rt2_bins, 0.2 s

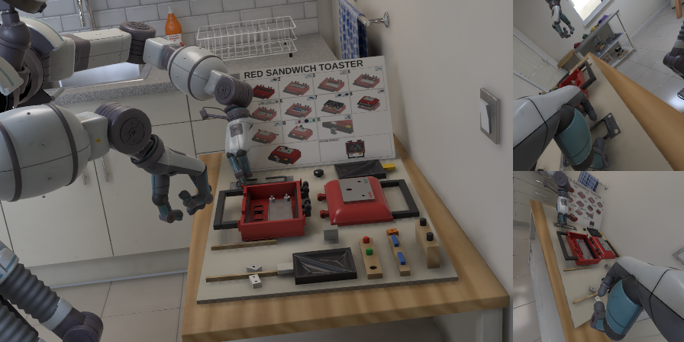R 516 -342 181, 0 0 -100, 75 67 0, 3, tips 24 41 134, 27 75 135, 9 54 93. L 595 228 20, 14 -3 -99, 0 100 -3, 25, tips 24 -27 134, 25 -90 135, 9 -54 93. Base. Camera 740 -1639 754, -6 93 -35, 99 2 -11

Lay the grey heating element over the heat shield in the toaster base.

0 128 128 128 128 128 128 248 128 128 128 128 128 128 128 128 128 128 128 125 128 128 128 202 128 128 128 128 128 128 128 128 128 128 128 128
